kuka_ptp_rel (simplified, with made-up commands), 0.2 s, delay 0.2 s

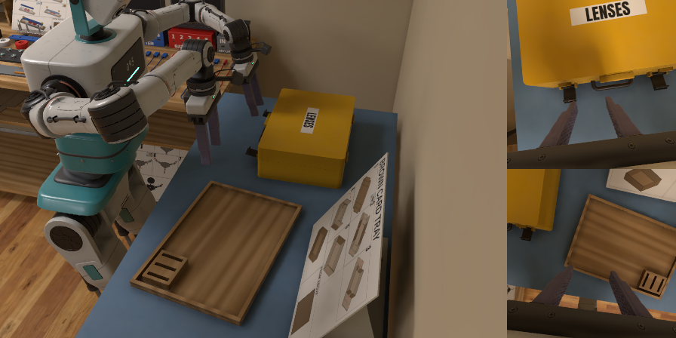R joints 115 33 -97 116 -72 87 -98, 379 -102 196, 8 -1 -100, -2 -100 1, 76. L joints 73 72 -71 125 76 -85 48, 424 305 94, 25 -1 -97, -6 -100 0, 60. Torso joints 373. Base. Camera 676 -1126 934, -14 79 -60, 98 18 0

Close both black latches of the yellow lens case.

R: PTP_REL {A1 -0.61, A2 -9.17, A3 -0.32, A4 -5.30, A5 -1.62, A6 -1.53, A7 4.26}
R: GRIP(48.4)
L: PTP_REL {A1 -3.34, A2 0.77, A3 -2.20, A4 -1.82, A5 -2.76, A6 4.59, A7 -1.32}
L: GRIP(0.0)
